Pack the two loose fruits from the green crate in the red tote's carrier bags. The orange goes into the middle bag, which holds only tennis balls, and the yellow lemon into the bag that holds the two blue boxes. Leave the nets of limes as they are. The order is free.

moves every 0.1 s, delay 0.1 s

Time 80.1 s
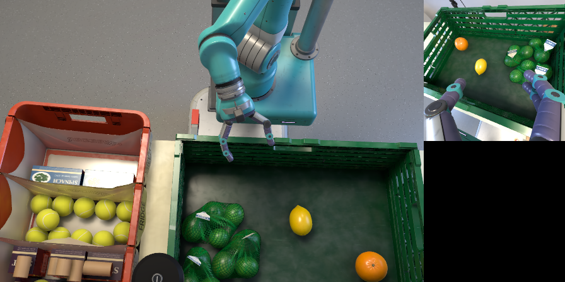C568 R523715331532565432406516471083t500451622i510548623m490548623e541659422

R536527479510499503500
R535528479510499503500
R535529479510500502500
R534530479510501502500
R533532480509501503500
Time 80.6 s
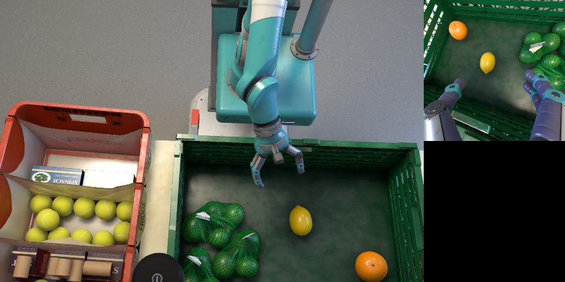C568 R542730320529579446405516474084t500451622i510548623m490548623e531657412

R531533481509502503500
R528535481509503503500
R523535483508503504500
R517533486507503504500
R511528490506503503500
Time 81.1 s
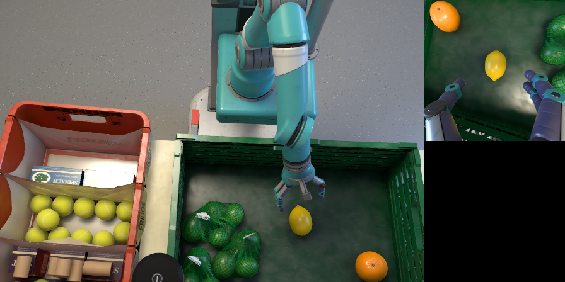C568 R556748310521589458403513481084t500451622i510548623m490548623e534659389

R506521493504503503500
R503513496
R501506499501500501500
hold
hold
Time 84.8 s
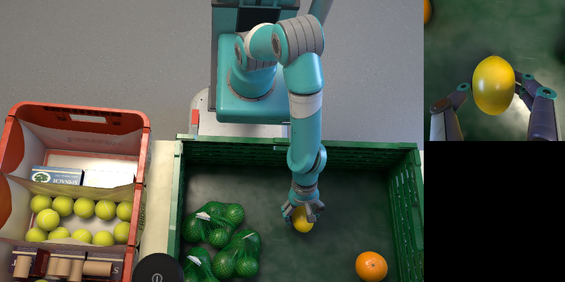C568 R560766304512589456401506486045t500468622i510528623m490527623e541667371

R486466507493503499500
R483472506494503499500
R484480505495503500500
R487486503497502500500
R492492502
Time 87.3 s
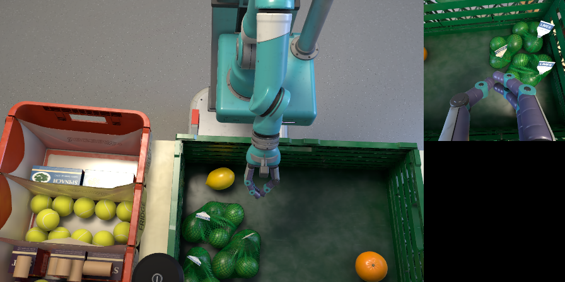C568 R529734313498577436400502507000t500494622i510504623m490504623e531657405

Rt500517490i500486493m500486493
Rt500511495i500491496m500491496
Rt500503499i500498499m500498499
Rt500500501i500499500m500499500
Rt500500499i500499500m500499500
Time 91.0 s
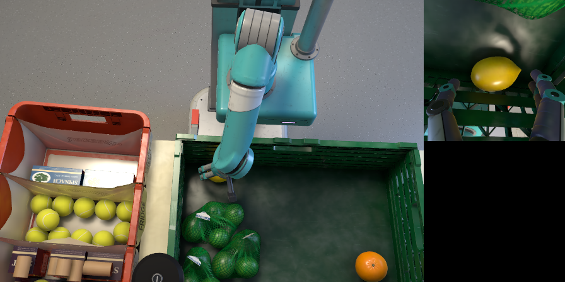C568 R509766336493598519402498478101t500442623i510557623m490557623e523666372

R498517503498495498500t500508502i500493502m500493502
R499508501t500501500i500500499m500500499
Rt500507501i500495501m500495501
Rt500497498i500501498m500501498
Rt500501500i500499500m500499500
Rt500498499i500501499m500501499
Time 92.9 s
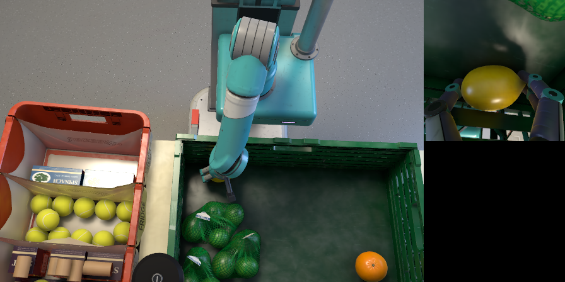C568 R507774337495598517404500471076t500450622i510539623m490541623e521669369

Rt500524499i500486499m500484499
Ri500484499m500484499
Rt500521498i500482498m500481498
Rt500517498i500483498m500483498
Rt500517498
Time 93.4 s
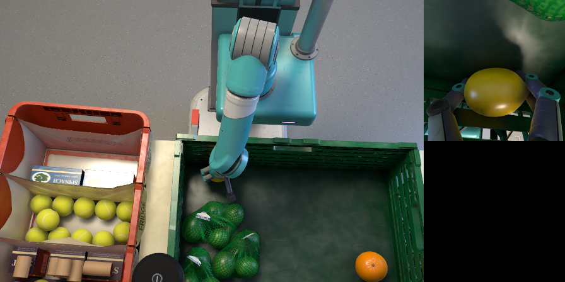C568 R507774337495598517404500471058t500461622i510533623m490534623e521669369

hold
R500499500
R500495500499500501500
R500489498499501502500
R500482497498502503500
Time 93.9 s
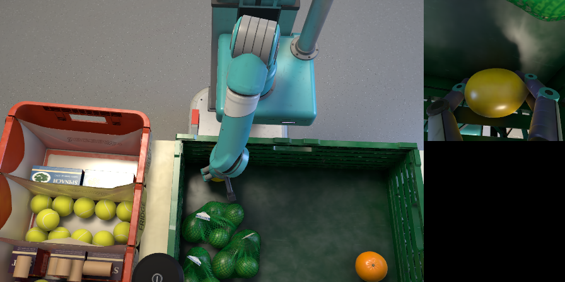C568 R507773337494599516404499471057t500461622i510532623m490533623e521668370

R500475495497502505500
R501468493496503507500
R501463490494504508500
R501459489492504509500
R500459488492503510500
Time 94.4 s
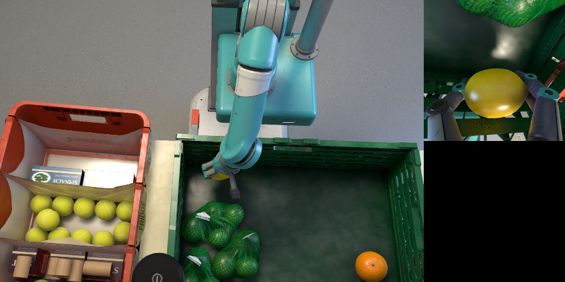C568 R507757333483598508404486477058t500461622i510532623m490533623e525663379

R499464490492503509500
R499471492492503507500
R499479495493502505500
R499486496495501504500
R499492498
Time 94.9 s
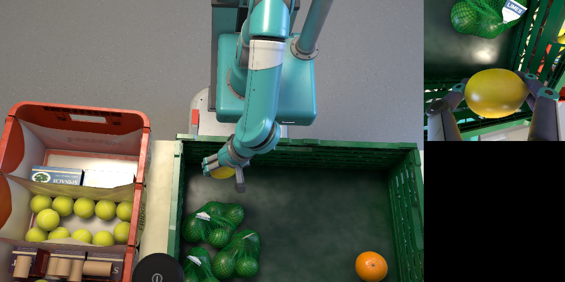C568 R507741328470595495406470485058t500460622i510532623m490533623e529659390

hold
hold
hold
R499494499497502501500
R497487498493503502500
R495481498490505503500
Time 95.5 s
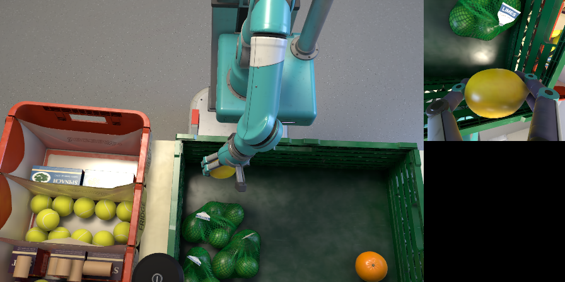C568 R506739328469595493406468487058t500460622i510532623m490533623e529659391

R492478499488506504500
R486476500486507504500
R480475502484509504500
R475477504484510504500
R471480506484510503500
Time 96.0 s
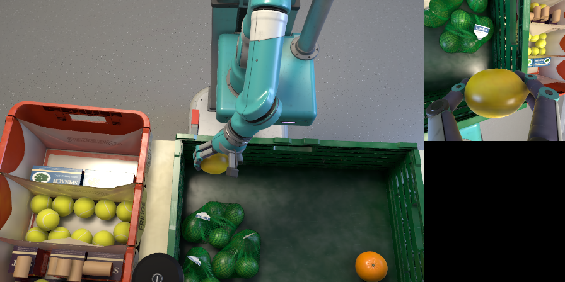C568 R500727327461589476408461507058t500460622i510532623m490533623e530657403

R466483507484511502500
R463486508485511502500
R458490510485512502500
R454495511486512501500
R451503513488511501500
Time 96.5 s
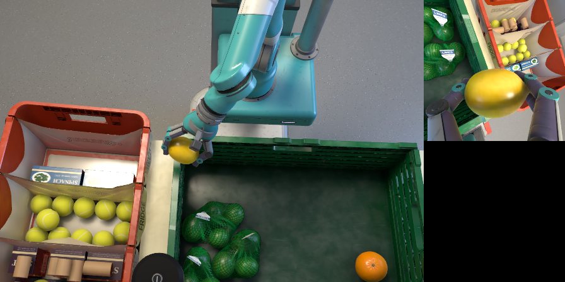C568 R481719331451578460414464536058t500460622i510532623m490533623e533657412

R449511514491510502500
R451519515495508502500
R453525515498506501500
R456530515502504500500
R458534515505503500500
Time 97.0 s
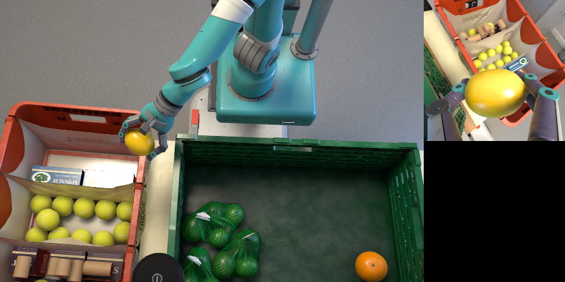C568 R455726338444571458421470554058t500460622i510532623m490533623e528657405

R461537515508502499500
R463539515510500498500
R464541515512499497500
R466543515513499497500
R469544514514498496500
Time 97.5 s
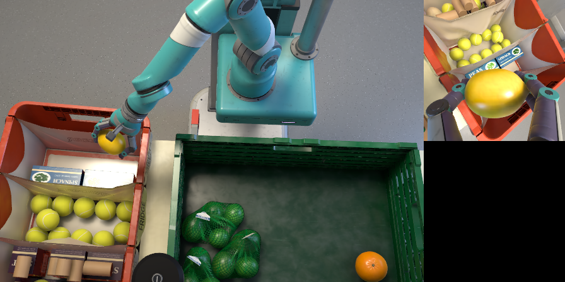C568 R437744345445577468422465552058t500460622i510532623m490533623e509662393

R472545513515497495500
R475548513516497493500
R478550512515497492500
R482552511514497492500
R486553510512497492500
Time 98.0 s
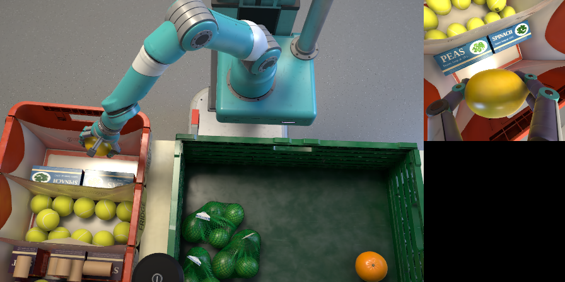C568 R421771353456589490415462537058t500460622i510532623m490533623e488676383

R489554508509498491500
R492554506506499491500
R493555504502501493500
R493554503499504494500
R494549503495506496500
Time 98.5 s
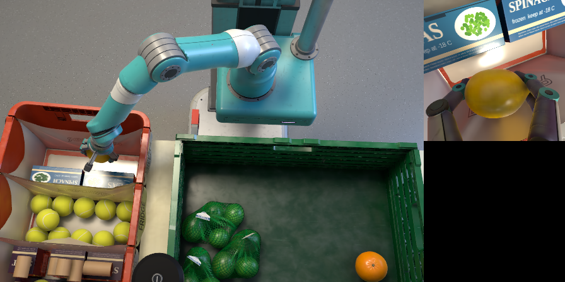C568 R416797357469595502409470530058t500460622i510532623m490533623e472698377

R496542502493508497500
R497532501493508499500
R497524501494507500500
R498517500495505500500
R499512500496504500500
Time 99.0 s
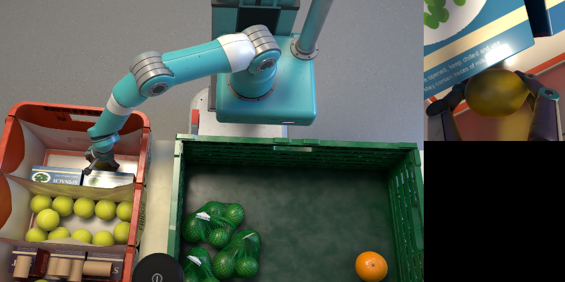C568 R413819358475597496413479544058t500460622i510532623m490533623e465714378

R500506500
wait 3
R500500500t500509499i500493499m500492499
Rt500501500i500499500m500499500
Rt500499500i500501500m500502500
Rt500498500i500503500m500503500
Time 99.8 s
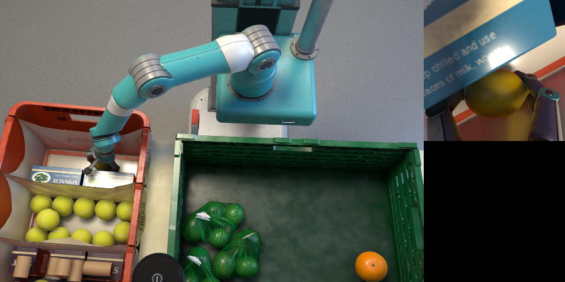C568 R412823358475597493415481549060t500459622i510532623m490534623e464717379

Rt500497500i500504500m500503500
Rt500493500i500511500m500509500
Rt500484500i500520500m500518500
Rt500490500i500517500
Rt500495500i500510500
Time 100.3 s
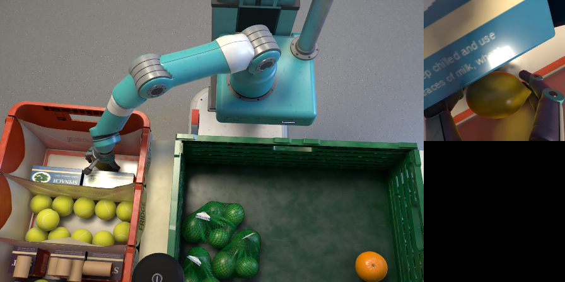C568 R412823358475597493415481549074t500453622i510541623m490541623e464717379

Rm500503500
hold
hold
hold
hold
R500498500501499500500
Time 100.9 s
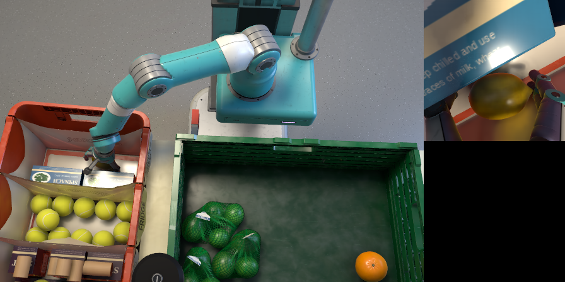C568 R412823358475597493415481549096t500445622i510555623m490554623e464717379

R500494500502497500500
R501487500503495500500
R503480500505492500500
R505470499507490500500
R505459497509490501500
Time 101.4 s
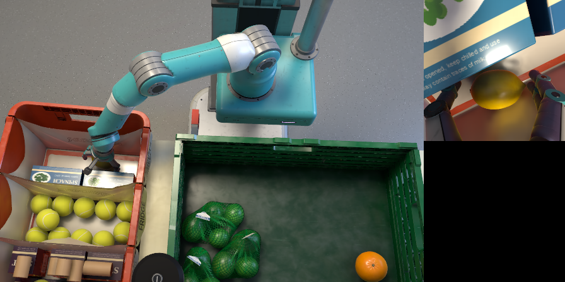C568 R413819358475597495412480543096t500445622i510555623m490554623e465712378

R505451495506492502500
R506448494502496504500
R506447492497501505500
R506447489492505506500
R507449486488507506500
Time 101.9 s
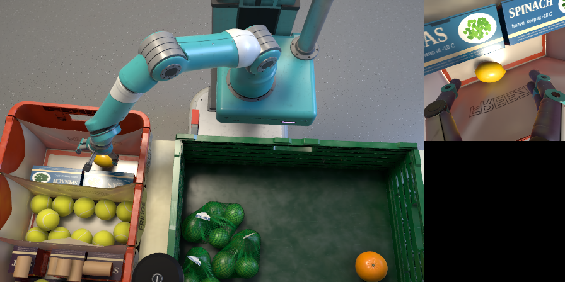C568 R416792356469595499409471531096t500445622i510555623m490554623e475692378

R508452484486508506500
R510455484485509506500
R513456483485509506500
R517457482484508505500
R521458480484506504500
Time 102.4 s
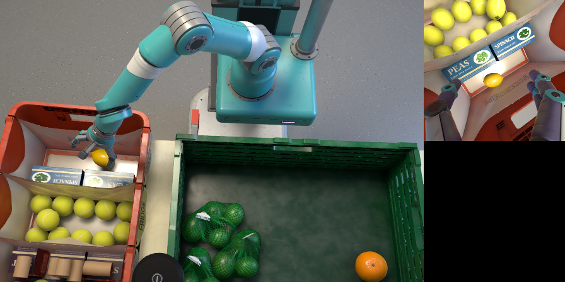C568 R421767347456588481419471551096t500445622i510555623m490554623e489675383

R524462481485505503500
R524467483487504502500
R521473486490503501500
R516481489493502500500
R511488492495501500500
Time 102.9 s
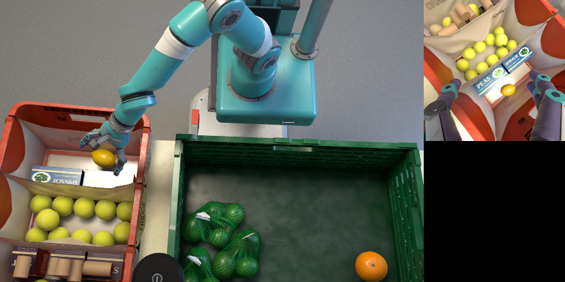C568 R431748338449579465426480564096t500445622i510555623m490554623e504664389

R505495496
hold
R500500499
hold
hold
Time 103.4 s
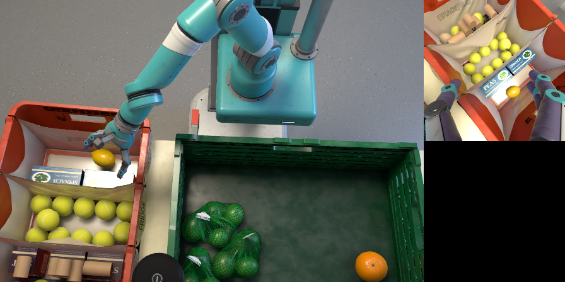C568 R435744336449577461427484566096t500445622i510555623m490554623e507663390

R505496498499500500500t500496500i500503500m500504500
R511490495497500499500
R519483491495500498500
R524478488493500497500i500501500
R531473486492500496500
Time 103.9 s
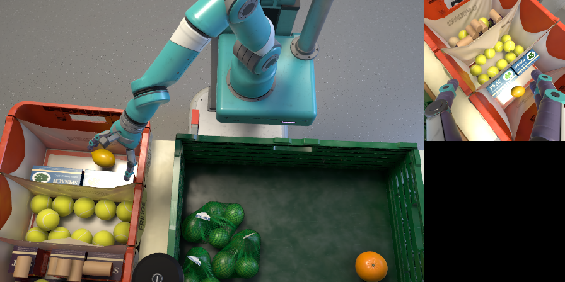C568 R441739333450575457426489567103t500441622i510558623m490558623e511661392

R537471484491498496500
R542471482491496496500
R544473481492494496500
R546478481494492497500
R548483482495489499500
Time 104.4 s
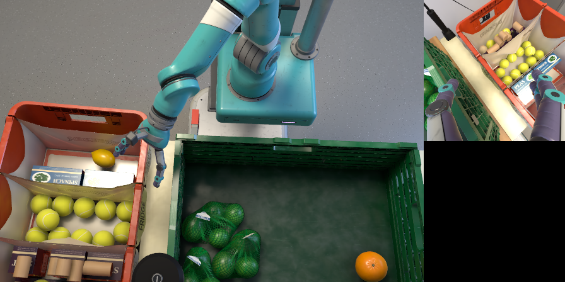C568 R461724324458571443422504563103t500441622i510558623m490558623e524657400

R551488482496487500500
R552491482498485500500
R553495482499484501500
R553498482499483501500
R553501483499483501500
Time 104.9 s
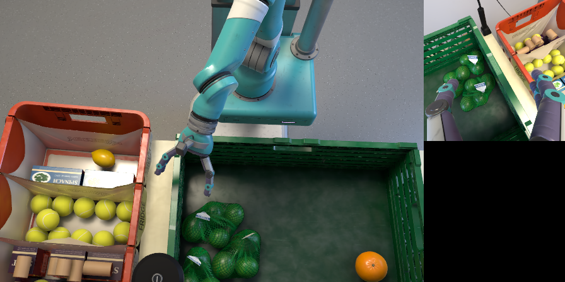C568 R488719314472567432409505542103t500441622i510558623m490558623e531657408

R553503483500483500500
R554505484500483500500
R554506484500483500500
R554508484500484500500
R554508484500484500500
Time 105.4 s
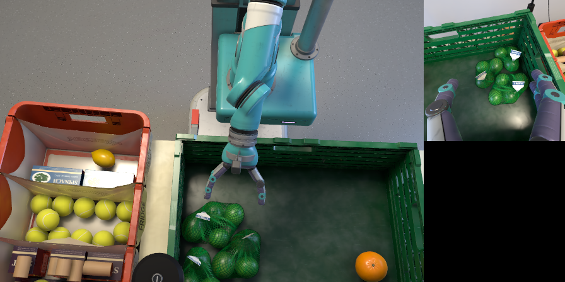C568 R513721307490567426401504516103t500441622i510558623m490558623e531657407

R554509485501485500500
R553510486501485500500
R554511485501485500500
R554512485501486500500
R554513486501486500500
